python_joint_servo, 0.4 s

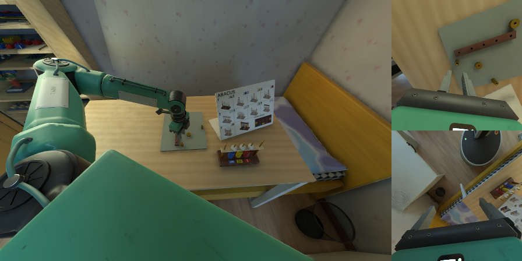R joints 7 113 20 120 -56 100 -144, 374 -417 464, 0 0 -100, 0 100 0, 110. L joints 94 62 -112 125 80 -74 -24, 451 286 119, 0 0 -100, 100 4 0, 26. Torso joints 671. Base. Head 27 51. Camera 121 35 657, 56 29 -78, 45 -89 0
right.servo_j([0.123, 1.971, 0.352, 2.092, -0.977, 1.752, -2.518])
right.gripper.move(0.110)
left.servo_j([1.636, 1.079, -1.960, 2.175, 1.403, -1.286, -0.417])
left.gripper.move(0.026)
torso.move(0.671)
base.move(0.000, 0.000, 0.000)
head.move(0.470, 0.889)

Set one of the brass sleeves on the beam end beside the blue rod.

right.servo_j([0.125, 1.970, 0.352, 2.093, -0.977, 1.753, -2.517])
left.servo_j([1.531, 1.066, -1.996, 2.127, 1.297, -1.199, -0.449])
head.move(0.467, 0.888)
